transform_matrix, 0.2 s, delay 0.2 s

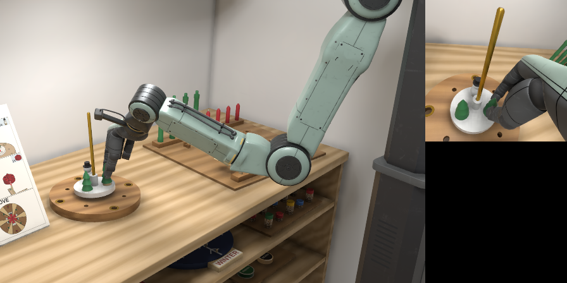R 566 297 88, 14 23 -96, 85 -52 0, 2, tips 20 42 148, 22 72 150, 8 54 76, -13 52 68. Base. Camera -594 1101 726, 66 -66 -36, -69 -72 7
matrix: 0.504 0.852 0.140 0.566 0.821 -0.523 0.227 0.297 0.267 0.001 -0.964 0.088; gripper: 0.002; thumb: 0.020 0.042 0.148; index: 0.022 0.072 0.150; middle: 0.008 0.054 0.076; ring: -0.013 0.052 0.068
base: 0.000 0.000 0.000

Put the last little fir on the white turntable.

matrix: 0.504 0.852 0.140 0.566 0.821 -0.524 0.228 0.297 0.267 0.000 -0.964 0.083; gripper: 0.000; thumb: 0.021 0.053 0.145; index: 0.023 0.061 0.147
